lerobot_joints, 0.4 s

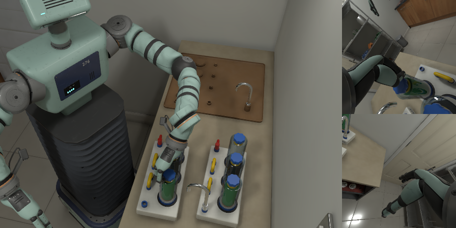R joints 39 74 9 109 114 -123 69, 471 -407 1126, 0 0 -100, 100 0 0, 81, tips 13 -10 103, 18 89 104, 3 90 105. L joints 86 26 -54 68 115 -81 -5, 560 -56 1011, 0 0 -100, -16 99 -1, 0, tips 22 -42 98, 17 -45 102, 4 -51 103. Torso joints 242. Base. Camera 951 -447 1906, -45 49 -74, 74 67 0
{"right_j1.pos": 39.0, "right_j2.pos": 73.8, "right_j3.pos": 9.4, "right_j4.pos": 109.5, "right_j5.pos": 113.6, "right_j6.pos": -123.1, "right_j7.pos": 68.5, "right_grip.pos": 100, "right_thumb_x.pos": 12.6, "right_thumb_y.pos": -10.3, "right_thumb_z.pos": 103.3, "right_index_x.pos": 17.8, "right_index_y.pos": 89.0, "right_index_z.pos": 104.3, "right_middle_x.pos": 3.4, "right_middle_y.pos": 89.6, "right_middle_z.pos": 105.3, "left_j1.pos": 85.7, "left_j2.pos": 26.5, "left_j3.pos": -54.2, "left_j4.pos": 67.7, "left_j5.pos": 115.3, "left_j6.pos": -80.9, "left_j7.pos": -4.8, "left_grip.pos": 0, "left_thumb_x.pos": 21.8, "left_thumb_y.pos": -42.4, "left_thumb_z.pos": 97.7, "left_index_x.pos": 17.0, "left_index_y.pos": -44.6, "left_index_z.pos": 102.2, "left_middle_x.pos": 3.6, "left_middle_y.pos": -51.0, "left_middle_z.pos": 103.3, "t1.pos": 241.9, "forward.pos": 0.0, "left.pos": 0.0, "turn_left.pos": 0.0}

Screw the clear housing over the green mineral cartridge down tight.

{"right_j1.pos": 39.1, "right_j2.pos": 74.2, "right_j3.pos": 9.3, "right_j4.pos": 110.0, "right_j5.pos": 113.9, "right_j6.pos": -123.1, "right_j7.pos": 69.1, "right_grip.pos": 100, "right_thumb_x.pos": 12.6, "right_thumb_y.pos": -10.3, "right_thumb_z.pos": 103.3, "right_index_x.pos": 17.8, "right_index_y.pos": 89.0, "right_index_z.pos": 104.3, "right_middle_x.pos": 3.4, "right_middle_y.pos": 89.6, "right_middle_z.pos": 105.3, "left_j1.pos": 85.7, "left_j2.pos": 24.5, "left_j3.pos": -52.3, "left_j4.pos": 62.5, "left_j5.pos": 121.3, "left_j6.pos": -86.8, "left_j7.pos": -14.2, "left_grip.pos": 0, "left_thumb_x.pos": 18.8, "left_thumb_y.pos": -64.4, "left_thumb_z.pos": 82.7, "left_index_x.pos": 15.9, "left_index_y.pos": -21.9, "left_index_z.pos": 89.7, "left_middle_x.pos": 4.1, "left_middle_y.pos": -35.8, "left_middle_z.pos": 97.7, "t1.pos": 241.9, "forward.pos": -0.1, "left.pos": 0.1, "turn_left.pos": 0.0}
